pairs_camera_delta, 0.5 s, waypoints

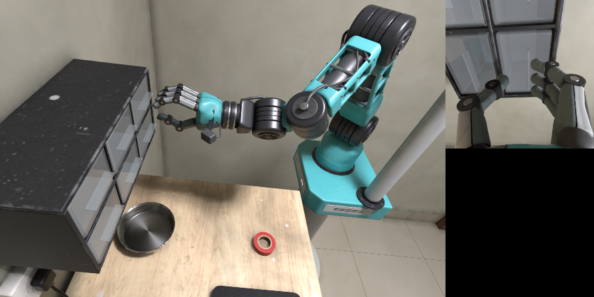R -126 -84 532, -99 -10 -3, 9 -72 -69, 26, tips 0 -21 121, 19 20 123, 0 20 123, -19 20 123. Camera 679, 10 -72 -68

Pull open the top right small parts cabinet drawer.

position x=-7 y=-1 z=-1 rotation rx=-0.3 ry=-0.2 rz=+0.5 grip=-1 thumb thumb_x=+0 thumb_y=+1 thumb_z=+0 index index_x=+0 index_y=-1 index_z=+0 middle middle_x=+0 middle_y=-1 middle_z=+0 ring ring_x=+0 ring_y=-1 ring_z=+0
